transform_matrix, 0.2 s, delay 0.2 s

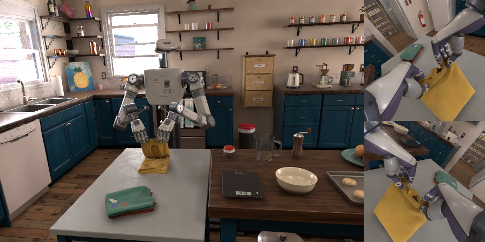R 521 -46 969, -9 24 -97, 90 43 2, 0, tips 16 41 123, 21 56 126, 4 56 125, -13 49 122, -28 52 110. L 513 48 969, -5 -25 -97, -96 29 -2, 0, tips 17 -43 123, 21 -59 126, 3 -55 125, -12 -50 122, -27 -52 109. Base. Camera 1918 366 1481, -96 -12 -27, -12 99 -4
right matrix: -0.420 0.903 -0.087 0.521 0.871 0.428 0.239 -0.046 0.254 0.024 -0.967 0.969; gripper: 0.000; thumb: 0.016 0.041 0.123; index: 0.021 0.056 0.126; middle: 0.004 0.056 0.125; ring: -0.013 0.049 0.122; little: -0.028 0.052 0.110
left matrix: -0.287 -0.956 -0.054 0.513 -0.924 0.291 -0.249 0.048 0.254 -0.022 -0.967 0.969; gripper: 0.000; thumb: 0.017 -0.043 0.123; index: 0.021 -0.059 0.126; middle: 0.003 -0.055 0.125; ring: -0.012 -0.050 0.122; little: -0.027 -0.052 0.109
base: 0.000 0.000 0.000

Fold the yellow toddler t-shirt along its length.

right matrix: -0.401 0.902 -0.161 0.554 0.879 0.429 0.210 -0.045 0.259 -0.057 -0.964 0.948; thumb: 0.021 0.079 0.100; index: 0.019 0.032 0.113; middle: 0.005 0.045 0.120; little: -0.028 0.053 0.110
left matrix: -0.265 -0.956 -0.127 0.546 -0.929 0.288 -0.232 0.050 0.258 0.056 -0.964 0.948; thumb: 0.022 -0.080 0.100; index: 0.019 -0.032 0.114; middle: 0.004 -0.044 0.119
